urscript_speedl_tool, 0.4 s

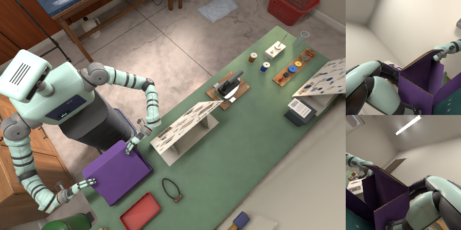R -453 926 0, 72 61 33, 57 -79 23, 48, tips 13 9 104, 18 70 105, 3 69 105. L -268 926 159, -44 61 -66, 32 79 52, 47, tips 14 -10 105, 17 -70 105, 3 -70 105. Base. Camera 1078, -4 93 36, 100 5 0

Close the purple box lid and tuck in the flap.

speedl(in_tool([0.025, -0.069, 0.019, -0.11, 0.04, -0.35]), a=5) # right
rq_move(106) # right
set_thumb([-0.001, -0.003, 0.000]) # right
set_index([0.000, 0.000, 0.000]) # right
set_middle([0.000, 0.000, 0.000]) # right
speedl(in_tool([0.027, 0.067, 0.019, 0.10, 0.05, 0.34]), a=5) # left
rq_move(108) # left
set_thumb([-0.003, 0.000, 0.000]) # left
set_index([0.000, 0.000, 0.000]) # left
set_middle([0.000, 0.000, 0.000]) # left
set_base([0.000, 0.000, 0.000])
